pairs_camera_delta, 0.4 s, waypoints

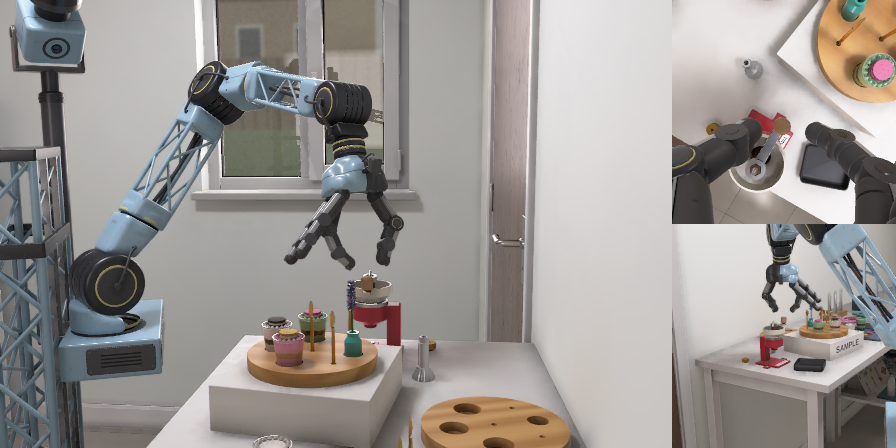R 51 54 1179, 14 98 -17, -94 8 -34, 41, tips 0 -33 176, 30 125 157, 0 31 178, -30 125 157. Camera 417, -1 -99 -14

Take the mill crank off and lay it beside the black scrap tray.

position x=+1 y=+33 z=+5 rotation rx=+0.1 ry=+0.1 rz=+0.2 grip=-16 thumb thumb_x=+0 thumb_y=+9 thumb_z=+0 index index_x=+0 index_y=-1 index_z=+0 middle middle_x=+0 middle_y=-9 middle_z=+0 ring ring_x=+0 ring_y=+0 ring_z=+0
